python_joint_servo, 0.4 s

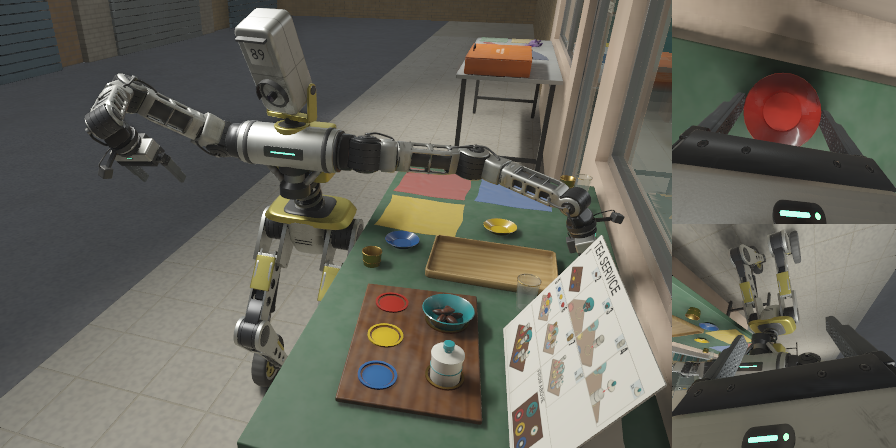R joints -46 142 52 82 153 -112 40, 369 -217 265, -57 17 -81, -10 -98 -14, 110. L joints 101 111 -106 48 -101 61 30, 79 858 19, 1 42 -91, 100 -3 0, 102. Torso joints 290. Base. Camera 1401 568 755, -85 -27 -45, -31 95 0
right.servo_j([-0.795, 2.485, 0.911, 1.423, 2.672, -1.955, 0.706])
right.gripper.move(0.110)
left.servo_j([1.757, 1.944, -1.846, 0.843, -1.765, 1.059, 0.516])
left.gripper.move(0.102)
torso.move(0.290)
base.move(0.000, 0.000, 0.000)

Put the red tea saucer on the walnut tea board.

left.servo_j([1.758, 1.941, -1.848, 0.839, -1.764, 1.059, 0.514])
left.gripper.move(0.097)
